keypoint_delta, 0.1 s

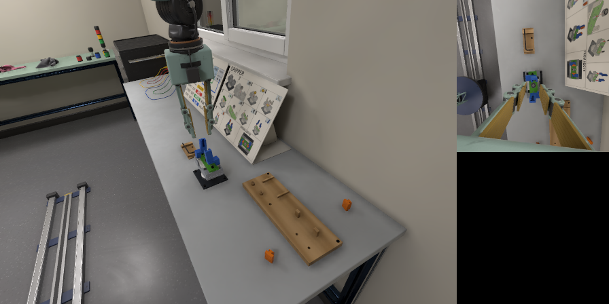R -121 359 646, -1 100 1, 96 1 27, 39. Base. Camera 557, -5 58 81, 100 8 0

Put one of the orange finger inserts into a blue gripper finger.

R514500475496500516500500481 B500500500
